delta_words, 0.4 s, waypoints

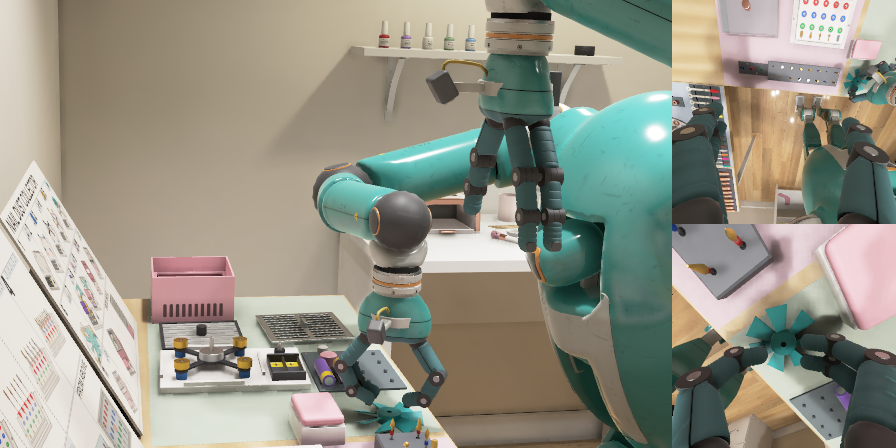R 86 458 1087, 0 100 1, -95 0 31, 32, tips 0 -25 129, 12 24 131, -12 24 131. L 161 163 834, 0 100 0, -25 0 97, 126, tips 0 75 145, 12 -74 147, -12 -74 147. Base. Camera 481, 1 21 98, 100 -4 0

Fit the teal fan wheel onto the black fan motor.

R left 1 down 13 tipaway 0 close 1t500500500i500500500m500500500 B500500500
